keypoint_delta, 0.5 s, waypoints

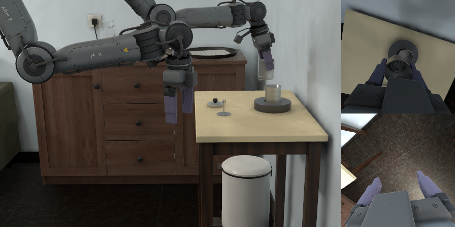R 16 369 1281, 0 100 0, -42 0 -91, 94. L 358 354 1860, 27 96 2, 7 0 -100, 58. Base. Camera 517, -1 28 96, 100 2 0

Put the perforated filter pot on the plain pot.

R500500500499499500499499500 L521508473501499514503498489 B500500500
